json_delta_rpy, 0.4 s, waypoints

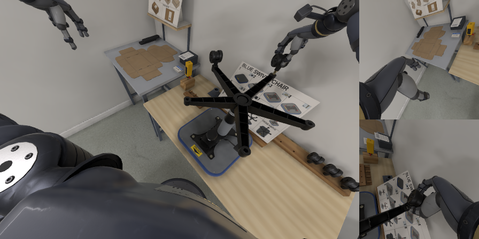R 723 -197 451, 1 -1 -100, 97 24 1, 46, tips 15 15 124, 23 76 125, 6 76 126, -10 42 56, -22 42 51. L 429 528 532, 0 0 -100, -91 -42 0, 78, tips 15 0 124, 24 -93 126, 6 -93 125, -10 -40 66, -21 -39 59. Base. Head 21 57. Camera 116 25 728, 51 20 -84, 36 -93 0

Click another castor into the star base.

{"right": {"position": {"x": 0.7, "y": 0.3, "z": -8.1}, "grip": 0.33, "thumb": {"thumb_x": 5.3, "thumb_y": 47.5, "thumb_z": -17.2}, "index": {"index_x": -2.0, "index_y": -24.8, "index_z": -7.0}, "middle": {"middle_x": -0.7, "middle_y": -26.0, "middle_z": -9.4}, "ring": {"ring_x": -0.2, "ring_y": 0.2, "ring_z": -0.2}, "little": {"little_x": 0.4, "little_y": 0.0, "little_z": -0.1}}, "left": {"position": {"x": -0.2, "y": 0.0, "z": 0.1}, "thumb": {"thumb_x": 0.1, "thumb_y": 0.8, "thumb_z": 0.0}, "index": {"index_x": 0.0, "index_y": -0.1, "index_z": 0.0}, "middle": {"middle_x": 0.0, "middle_y": -0.2, "middle_z": 0.0}, "ring": {"ring_x": -0.1, "ring_y": 0.1, "ring_z": -0.1}, "little": {"little_x": 0.3, "little_y": 0.0, "little_z": 0.1}}, "head": {"pan": -0.2, "tilt": -0.1}}
